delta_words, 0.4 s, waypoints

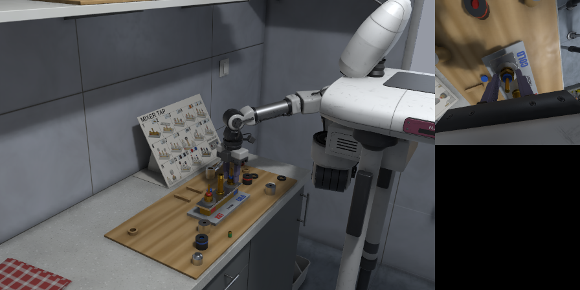R 69 705 1378, 0 100 0, 74 0 -67, 35. Base. Camera 801, 1 39 92, 100 -3 0

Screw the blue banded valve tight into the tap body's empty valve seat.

R down 1 ccw 55 B500500500
